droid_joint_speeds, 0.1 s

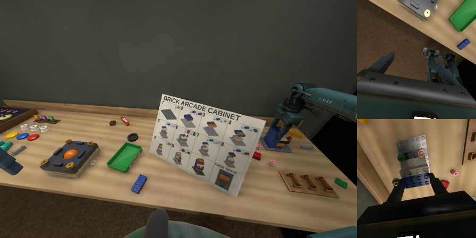R joints 96 63 -106 55 -81 82 -83, 498 -562 953, 0 0 -100, -96 27 0, 62. L joints 144 88 -120 120 104 -109 33, 321 399 1102, 1 -1 -100, 0 -100 1, 110. Torso joints 414. Base. Camera 116 -12 1357, 80 -11 -59, -14 -99 0

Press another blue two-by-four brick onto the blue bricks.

[-0.01, 0.02, 0.00, 0.05, -0.03, -0.06, 0.01, 0.30, 0.00, 0.00, 0.00, 0.00, 0.00, 0.00, 0.00, 0.00, 0.000, 0.000, 0.000, 0.00]
